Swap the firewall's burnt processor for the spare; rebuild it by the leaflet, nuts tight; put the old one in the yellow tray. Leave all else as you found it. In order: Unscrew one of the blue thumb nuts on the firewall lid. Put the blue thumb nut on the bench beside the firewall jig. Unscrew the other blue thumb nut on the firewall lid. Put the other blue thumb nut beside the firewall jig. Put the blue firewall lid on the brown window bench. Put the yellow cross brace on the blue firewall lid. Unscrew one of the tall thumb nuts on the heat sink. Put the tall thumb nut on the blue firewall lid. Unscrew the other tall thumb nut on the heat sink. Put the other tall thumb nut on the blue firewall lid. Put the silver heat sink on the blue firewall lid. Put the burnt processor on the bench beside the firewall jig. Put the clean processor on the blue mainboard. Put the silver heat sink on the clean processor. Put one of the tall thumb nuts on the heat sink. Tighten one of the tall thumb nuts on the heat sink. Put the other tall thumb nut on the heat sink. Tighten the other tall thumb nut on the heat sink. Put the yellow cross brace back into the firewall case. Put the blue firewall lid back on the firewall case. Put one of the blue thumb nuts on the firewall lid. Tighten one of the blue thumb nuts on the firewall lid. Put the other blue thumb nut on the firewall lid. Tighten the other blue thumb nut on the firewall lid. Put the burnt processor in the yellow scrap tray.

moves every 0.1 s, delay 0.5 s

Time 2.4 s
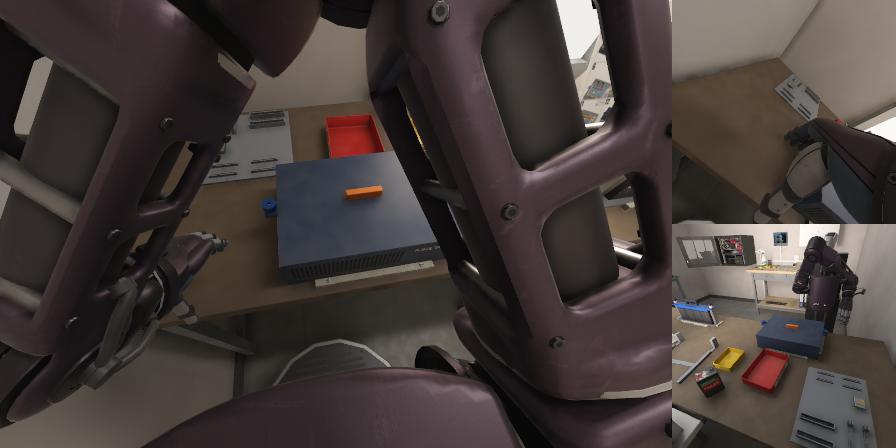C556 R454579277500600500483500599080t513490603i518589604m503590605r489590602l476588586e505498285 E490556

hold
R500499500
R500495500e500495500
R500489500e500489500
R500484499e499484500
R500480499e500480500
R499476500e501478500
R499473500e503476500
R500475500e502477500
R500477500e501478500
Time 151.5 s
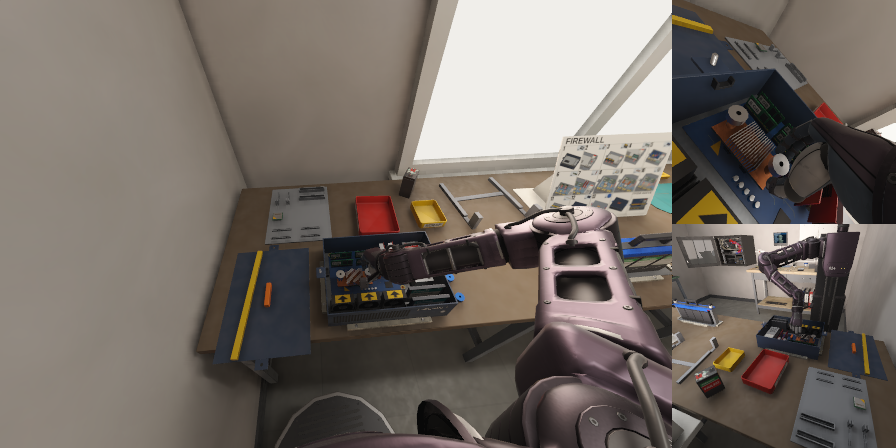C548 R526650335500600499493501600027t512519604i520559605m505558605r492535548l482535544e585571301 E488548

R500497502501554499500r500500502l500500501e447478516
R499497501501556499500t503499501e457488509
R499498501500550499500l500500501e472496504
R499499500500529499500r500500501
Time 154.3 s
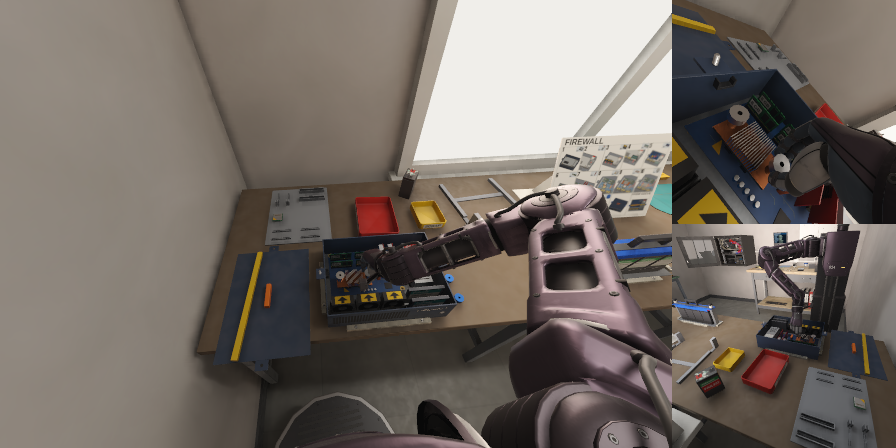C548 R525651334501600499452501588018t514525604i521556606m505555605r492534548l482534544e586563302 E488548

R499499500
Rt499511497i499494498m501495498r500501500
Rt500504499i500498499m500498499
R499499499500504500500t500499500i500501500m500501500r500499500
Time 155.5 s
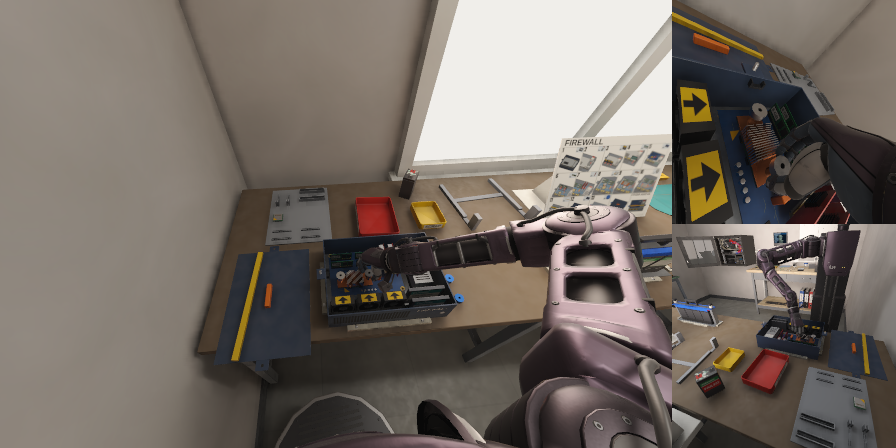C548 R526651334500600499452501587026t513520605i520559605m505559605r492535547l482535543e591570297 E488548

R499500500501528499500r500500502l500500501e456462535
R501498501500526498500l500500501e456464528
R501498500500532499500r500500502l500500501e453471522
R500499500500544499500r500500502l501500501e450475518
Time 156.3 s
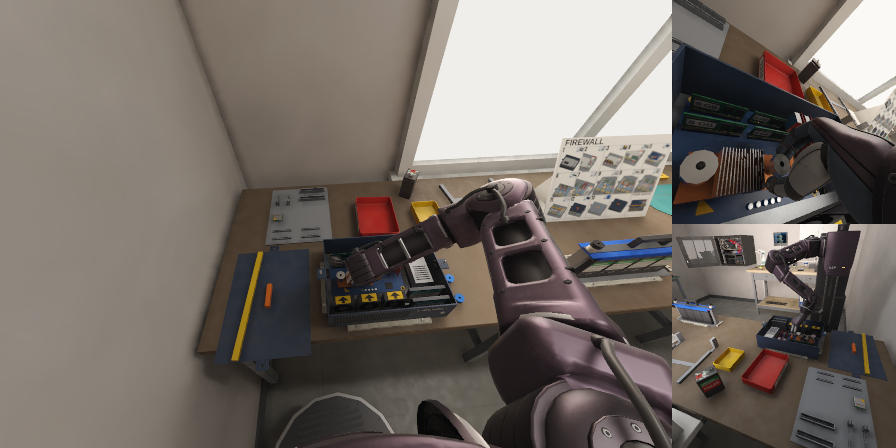C548 R526651334499600500562501579028t513519605i520560605m506560605r492534553l481533548e563564314 E488548

hold
hold
Rl500500501
Rt500506500i500496500m500495500
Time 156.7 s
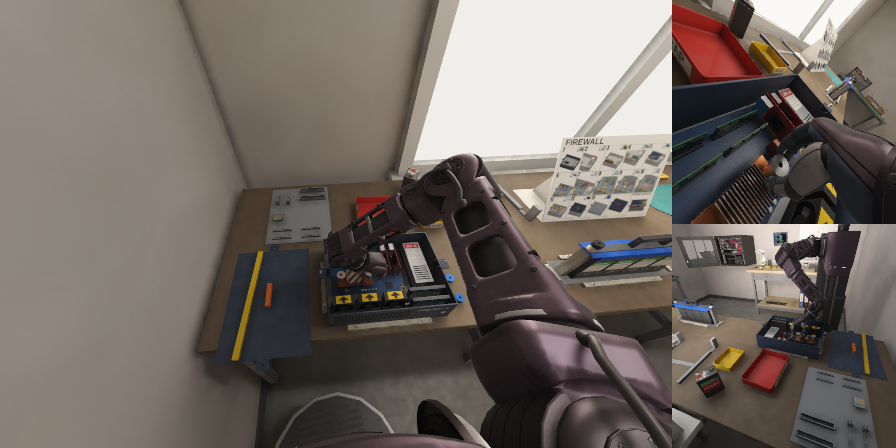C548 R526651334500600500598500518028t513519605i520560605m506560605r492534555l482533549e548560318 E488548

R500500499
Rt500505500i500496500m500495500
Rt500500499i500496501m499500500e495497501
Ri500496500
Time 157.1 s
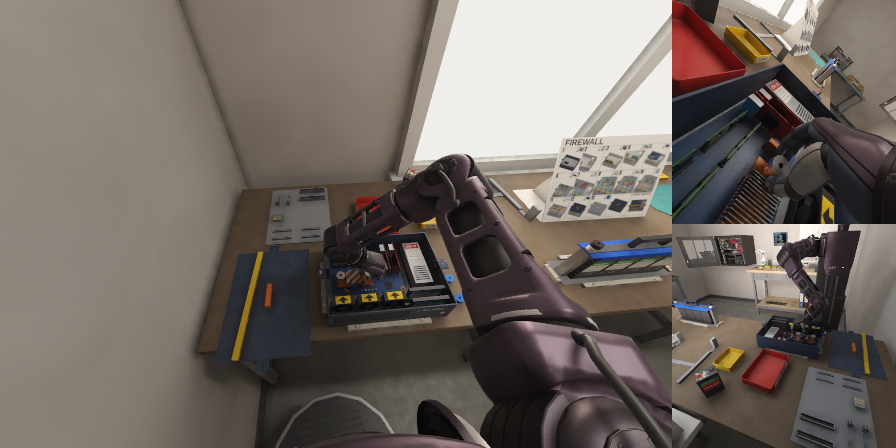C548 R526651335500600500599500512028t513519605i520560605m506560605r492534555l482533550e547560318 E488548

R499499499500499499500t500503500i500500499m500499500
R499499499500487500500t500509499i499498499m500496499r500500499l501500499
R499499499500466500500t501514497i499496499m500494498r500500497l501500498
R500499499500450500500i499495499
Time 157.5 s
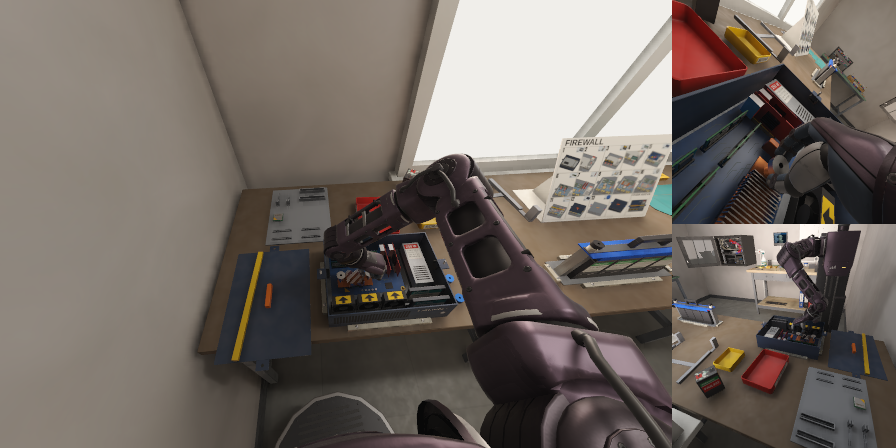C548 R526650335500600500599500512021t513522605i520555605m505556606r492534555l482533550e546559318 E488548

R500500498500444500500i499494499m500494498l500500498
R500500498500444500500t500514496i499493498m500494498r500500498l500500498
R499500499499445500500t499515495i499492497m500493497r500500498
R499500499500444500500t499516495i499491497r500500498l500500498
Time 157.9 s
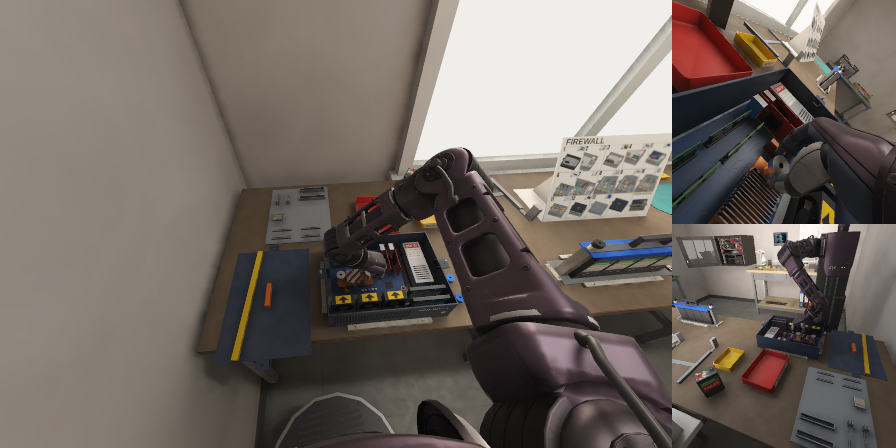C548 R526650335500600500594500534019t513523605i520555605m505555605r492534554l482533549e547556318 E488548

R499500499500444501500r500500498
R499499498500444501500i499492498r500500498l500501498
R500499499500444500500r500501498
R500500499500445500500
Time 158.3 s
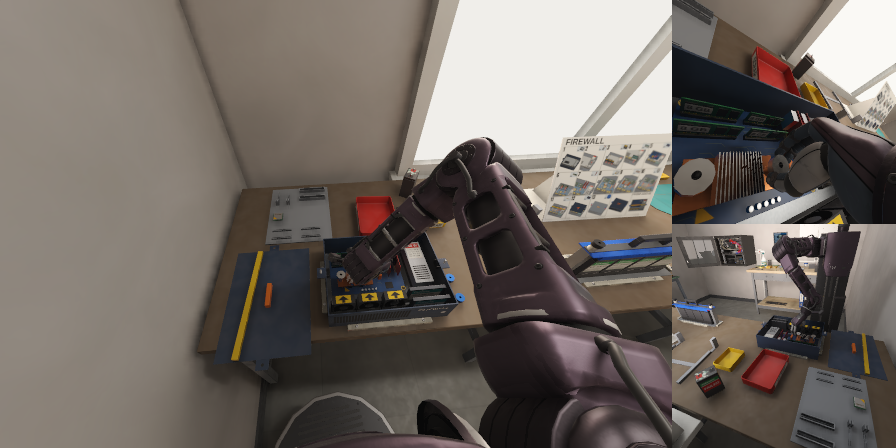C548 R526650335500600499540501591018t514524605i520555605m505554605r492533551l482533547e558553317 E488548

R500500498500444500500t501515496r500501499l500501498
R500499499500456501500
R500499500500478501500
Rm500492497r499501499
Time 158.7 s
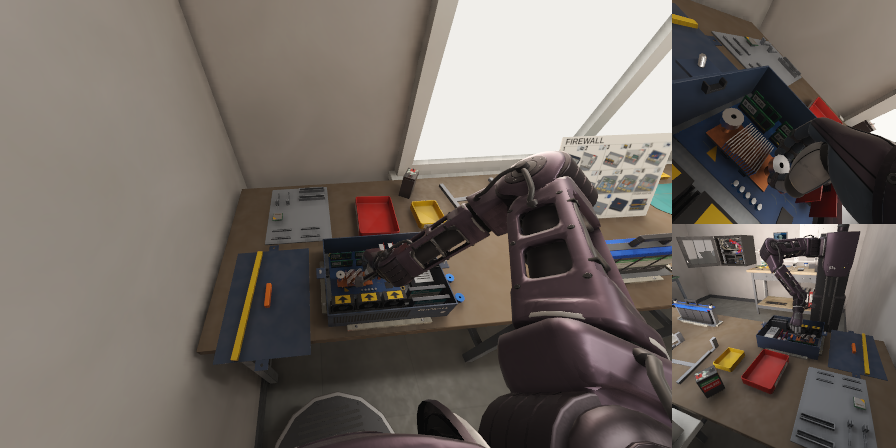C548 R525650334500600499461501592018t513524604i520555605m505554605r492534549l482534545e577554309 E488548

hold
hold
Rt500508498i500496499m500496499
R499499499500504500500t499500500i500499500m500500501r501500500
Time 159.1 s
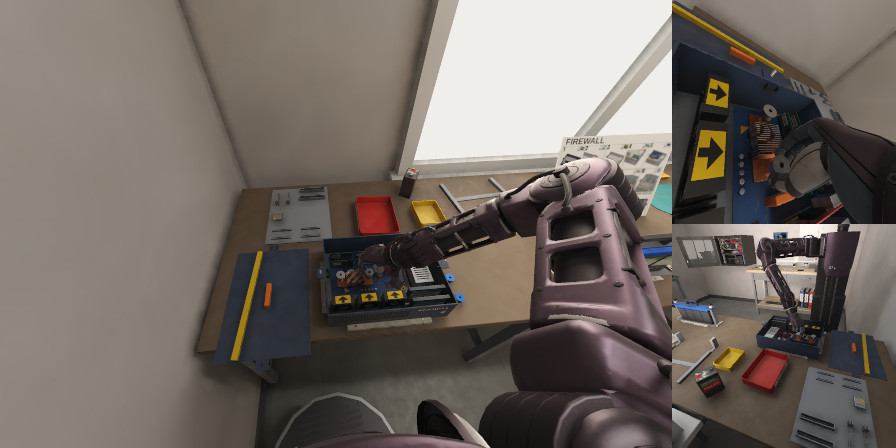C548 R526650334500600500416500554018t513524605i520555605m505555605r492535548l482535543e583553305 E488548

R498499500501523501500t500498500i500502500m500502500
R498500500501544501500t500496500i500504500m500504500e521535482
R500500499500554500500i500504500
R502500498499556499500m500503500
R499499499500556499500t501499500r499499501l500499501
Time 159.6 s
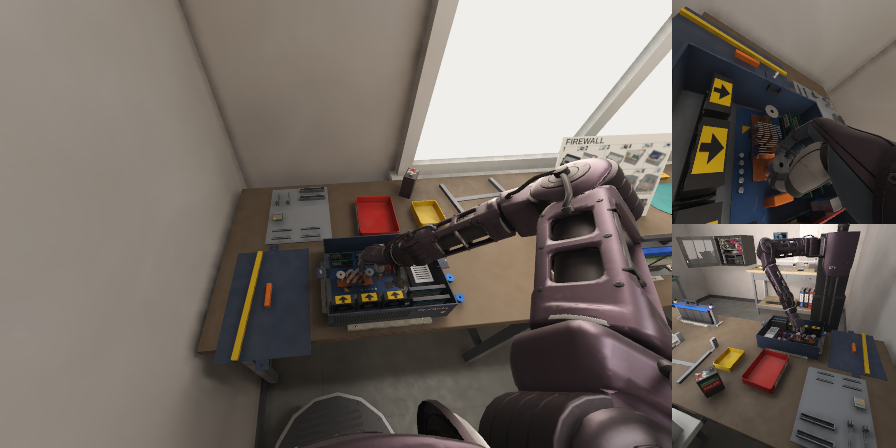C548 R526650335500600500416500555019t513524605i520555605m505555605r491535547l482535543e583554305 E488548

R498499499500555499500r499499505l500498505
R497500498500549500500l500499504e464507521
R497501498500543500500e449477533
R499499501501541499500t499500500r500500502l500500501e440463534
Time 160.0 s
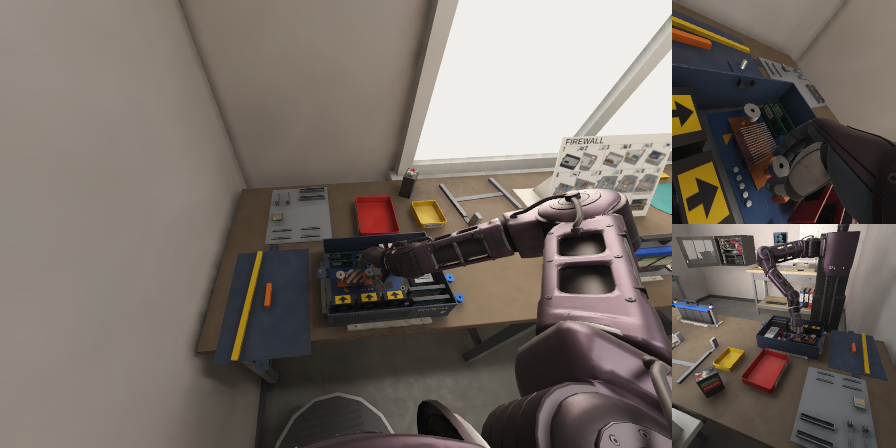C548 R526650335500600500463500593027t512519605i520559605m505559606r492535547l482535543e586567302 E488548

R501498502501547498500l500500501e439466526
R500498502501554499500r500500502l500500501e447479516
R499497502501556499500t504504499l501500501e459489509
R498498502501551499500t508505500l501500501e469494505
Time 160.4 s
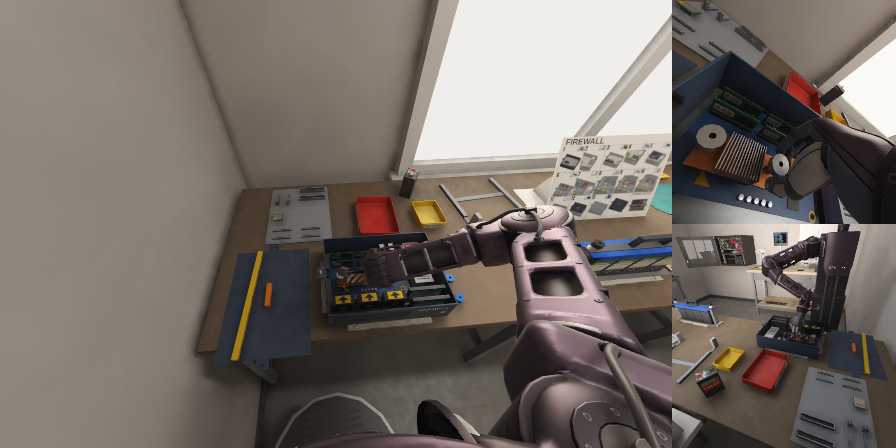C548 R525650334499600499536501593028t513518605i520560605m505560605r491534552l482534547e572569310 E488548

R498499501500532499500t503502500r500500501
Rl500500501
hold
hold
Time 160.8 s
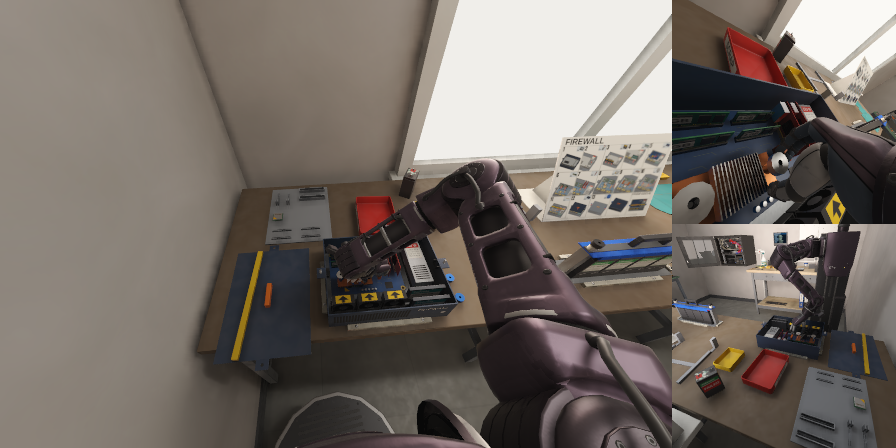C548 R526651334500600500587500549031t507516605i520560605m505560605r491534554l481534548e551560318 E488548

Rt499505500i500495500m500495500l501499501
R499500499
Rt500505500i500495500m500495500
Rt500500499i500499500
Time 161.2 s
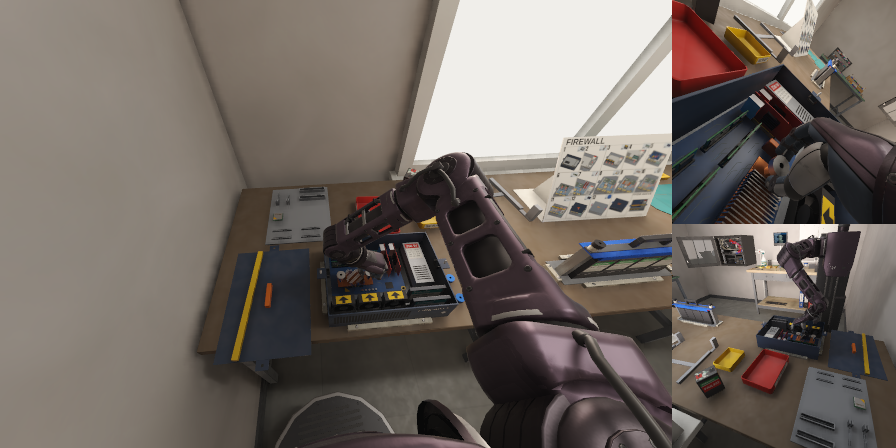C548 R526650335500600500599500512027t513520605i520560605m505560605r491534555l482534549e547559318 E488548

R500500499500499500500t501506498i499497499m500497498
R500500499500495501500t501512497i499494499m500495498r500500498l500500498e497495501
R499499499500477500500t501516496i499493498m500494498
R499499499500457500500m500494498r500500498l501500498e503483501
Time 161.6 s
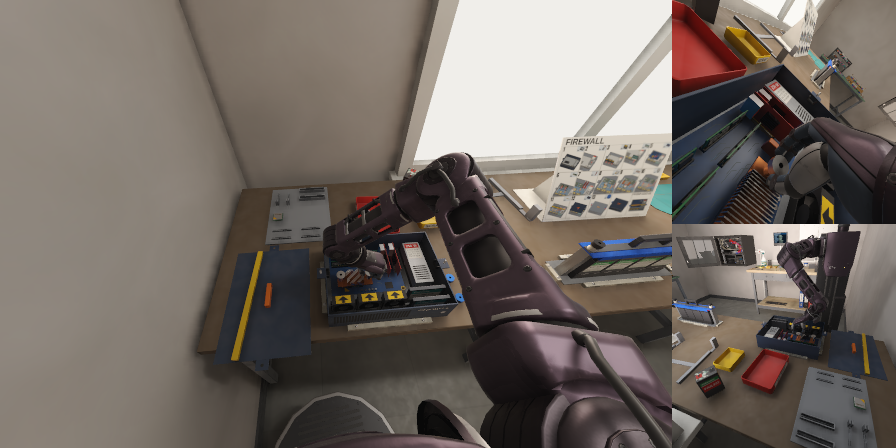C548 R526650335500600500599500512021t512523605i520556606m505556606r491534555l482533550e547559318 E488548

R500499499500447500500i499492498r500500498l501500498e519491498
R500499498500445500500r500500498
R500500499500444500500r500500498l500500498
R499500499500444500500
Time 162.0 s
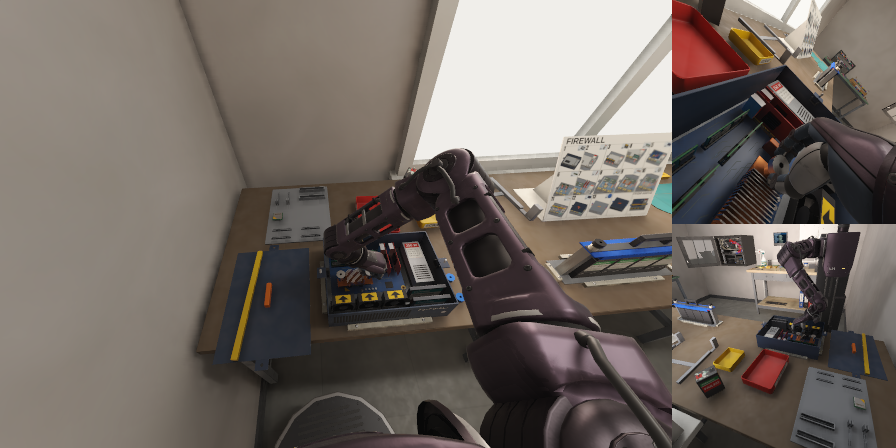C548 R526648335500600500597500526018t513524604i520555606m505555605r492534554l482533548e547555318 E488548

R499499499500445501500r500500498l500500498
R499499499500445501500
R499500499500444500500r500500498l500501498
R500500499500443500500
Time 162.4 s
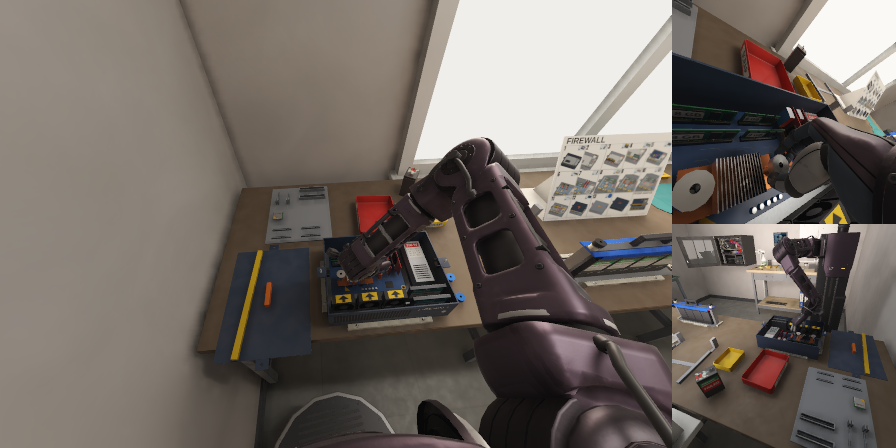C548 R526649335500600500549500587018t513524604i520555606m505554605r492534552l483533546e556552317 E488548

R500500498500443500500
R499500498500448501500i499492497m500493497r500501499l500501499
R499499499500467501500
hold
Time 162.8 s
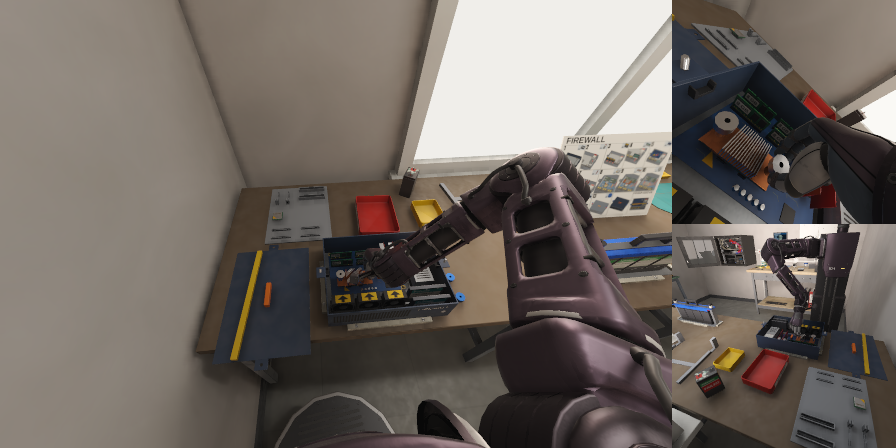C548 R525649334500600499472501596018t513524604i520555606m505555605r492534549l482533544e576553310 E488548

R499499499500498500500
Rr500501499l500501500
hold
Rt500511497i499494498m500495498
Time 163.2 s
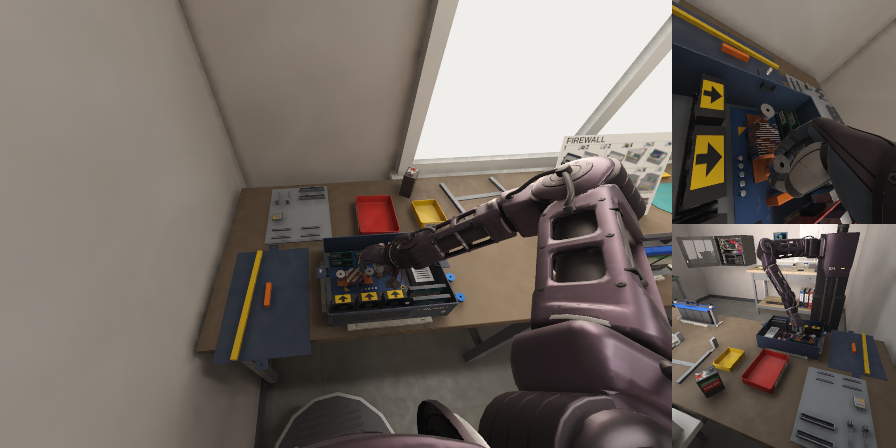C548 R526649334500600500417500556017t513524604i521555605m504555605r492534548l482534543e583553305 E488548

R499499499t500504499i500498499m500498499l500499500
R499499499500504500500t500499500i500501500m500501500r500499501e506504497
R498499500501523501500t500497500i500503500m500503500e516521487
R498499499501544500500t500496500i500504500m500504500e523537480
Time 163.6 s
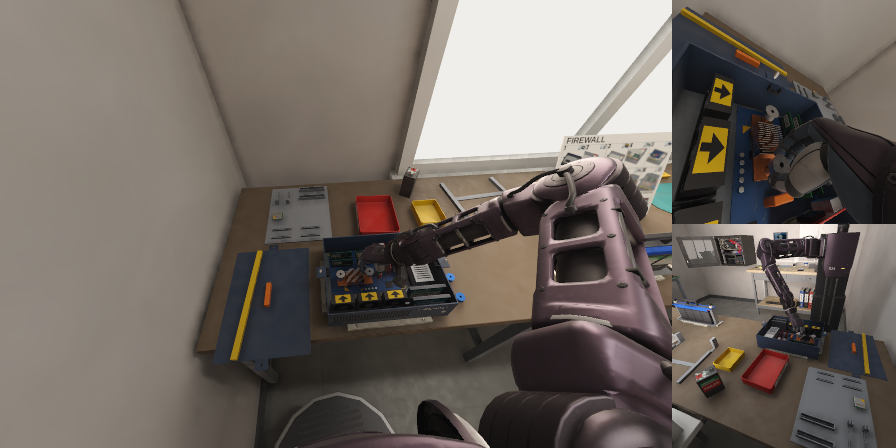C548 R526649334500600500416500554018t513524604i521555605m504555605r492535547l482535543e583553305 E488548

R501499499500554499500i500503500m500503500
R501500499500556500500
R499500500501556500500r500500503l500500501e479521512
R498500500501556500500i499501500m501500500r500499503l501499504
R497500499500551500500r500498503e458499527
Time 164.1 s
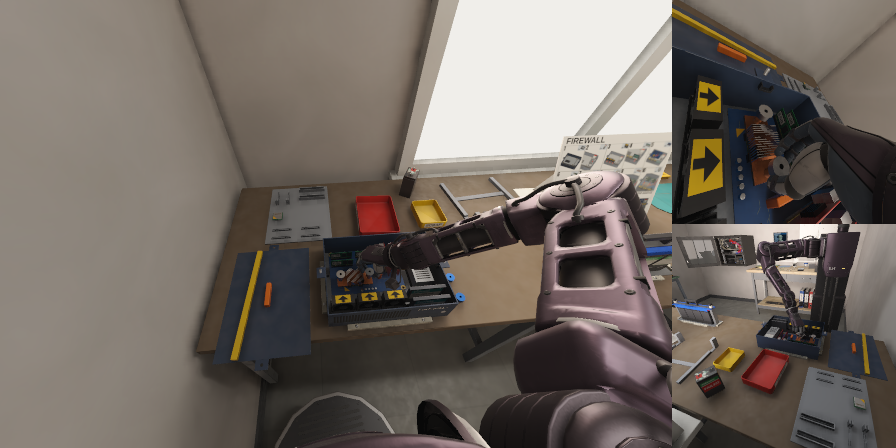C548 R525649335500600500437500577025t512520605i521558605m504558605r492534548l481534543e588561301 E488548

R498500498500546500500m501501500r500500504e442472536
R499498501501546499500l500499502e434459535
R501497502501552498500r500501503l500499502e439468524
R501498502500556498500e449482514
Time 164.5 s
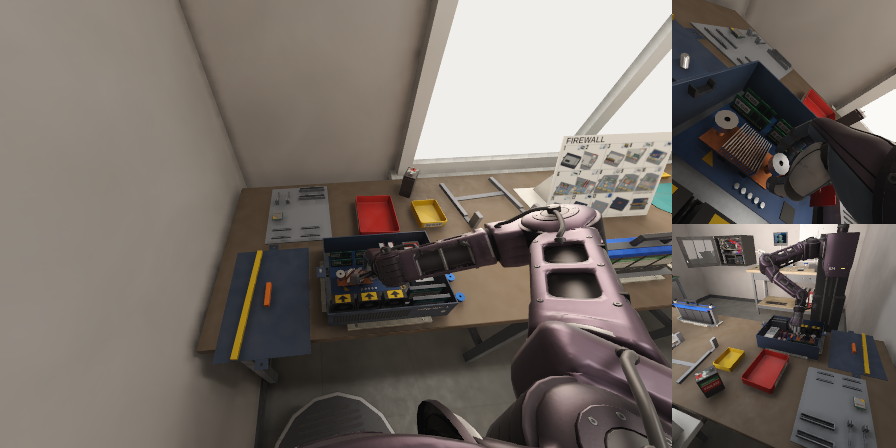C548 R526649335500600500512500599027t512519604i521559605m505559605r492534550l482534544e582571304 E488548

R500498501500556499500l500500501e459490508
R499498500501546499500l500500501e473496504
R498498500501524500500
R498499500500507500500
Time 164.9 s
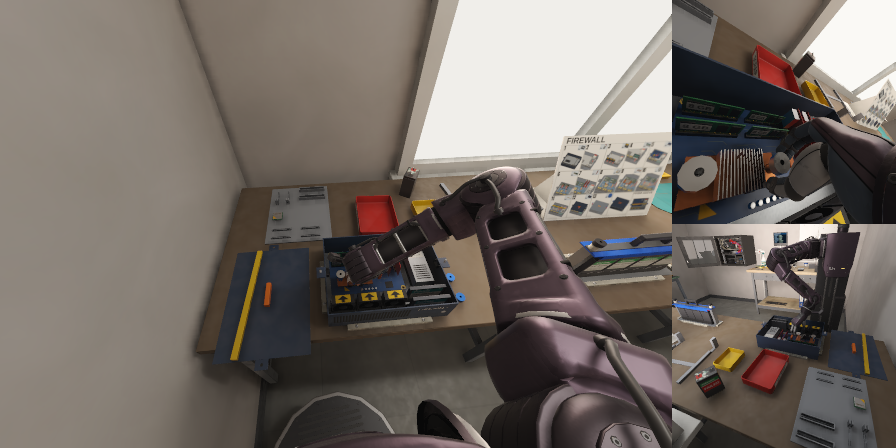C548 R526649334499600500573501568028t512519604i520560605m506560605r492534554l482532548e559560316 E488548

hold
Rl500501501
Rt500505500i500496500m500495500
hold
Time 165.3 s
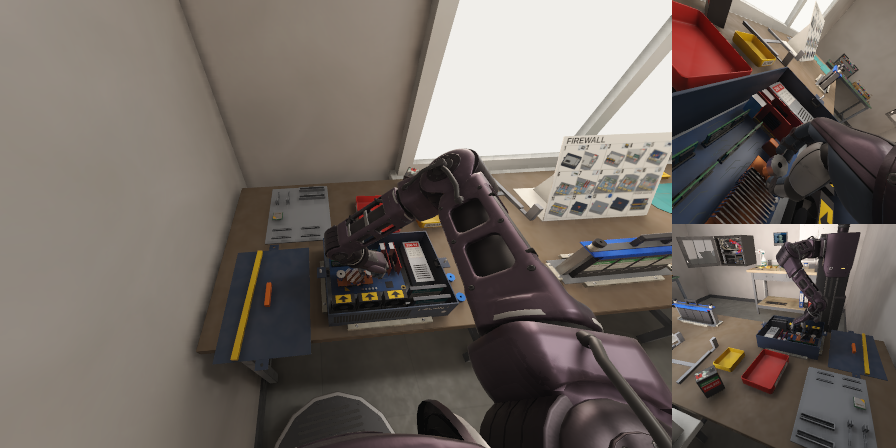C548 R526649334500600500599500513028t512519604i520560605m506560605r492534555l482532549e548558318 E488548

Rt500505500i500496500m500495500
Rt500502500i500496500m500495500
R500500499i499500500m500499500
Rt501507498i499498499m500497498r500500499l501500499
R499500499500489500500t502514496i499495499m499495498r500500497l501500498e496492501
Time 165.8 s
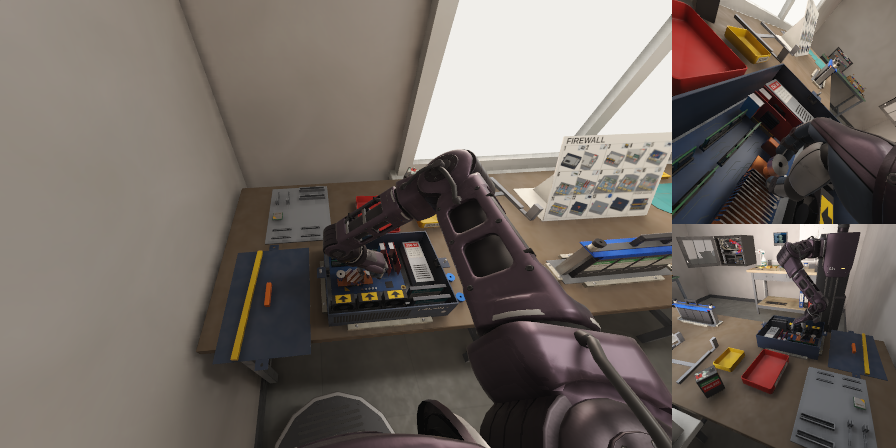C548 R526649334500600500599500513024t512521605i520558605m506557605r492534555l482533550e547558318 E488548

R500499500500468500500t502516495i500494498m499494497
R500499499500452500500t501514496l500500498
R500499499500445500500t501515496i499493498m500493498r500500498l500500498e527496497
R500499499500444500500m500494498r499500498l500500498
R499500499500445501500r499500498l500500498
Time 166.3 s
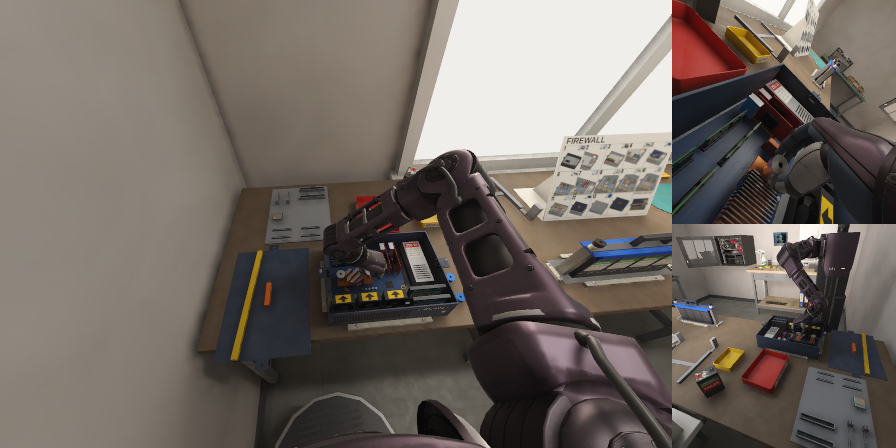C548 R526648335500600500598500518019t513524604i519556605m505555605r492534554l482533549e546556318 E488548

R499500499500444500500
R499499499500444500500r500501498l500501498
R499499499501445501500
R499500499501445501500
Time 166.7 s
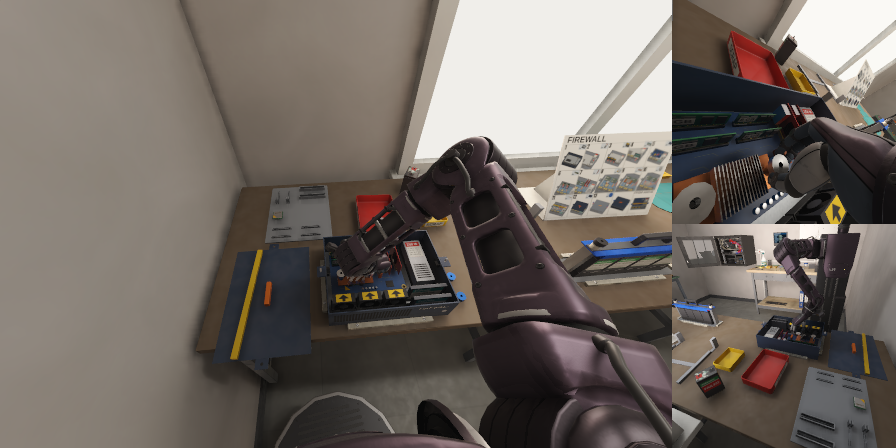C548 R526649334500600499560501580018t513524604i519556605m505554605r492534551l482533547e555553317 E488548

R499500499500444500500t500514495r500501498l500501498
R499500498499443500500
R499499499500454501500e517504489
R499499499501476501500
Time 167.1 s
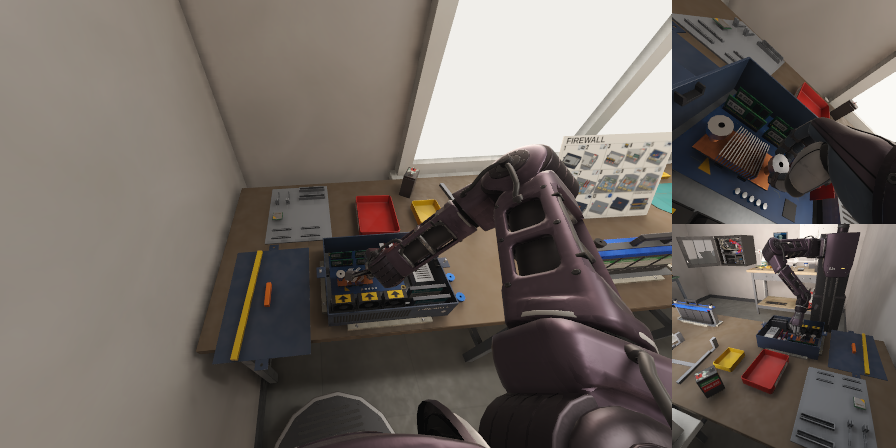C548 R526649334500600499483501599018t513525604i519556605m505554605r492534549l482534545e574553311 E488548

hold
R498499499500499500500
hold
hold
